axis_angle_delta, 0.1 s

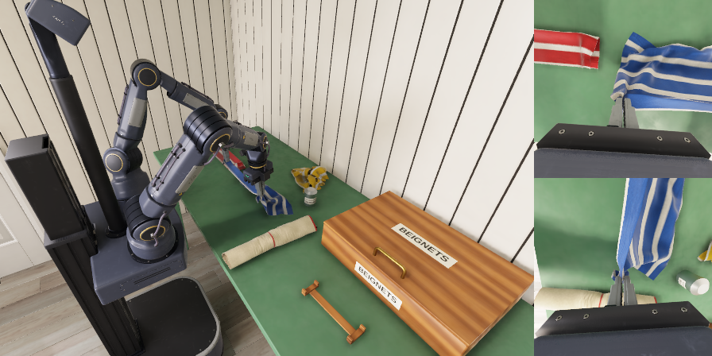R 479 -142 135, 8 0 -100, 97 23 8, 3. L 478 168 134, 9 0 -100, 0 -100 0, 3. Base. Camera 22 -934 794, 44 71 -55, 85 -53 -1

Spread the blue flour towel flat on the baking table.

right position: -1.8 -0.1 -1.3; rotation: 0.04 0.64 -0.77 1.9; gripper: 0.4
left position: -1.9 -0.1 -1.4; rotation: 0.27 0.96 -0.02 1.0; gripper: 0.3
base: 0.0 0.0 0.0
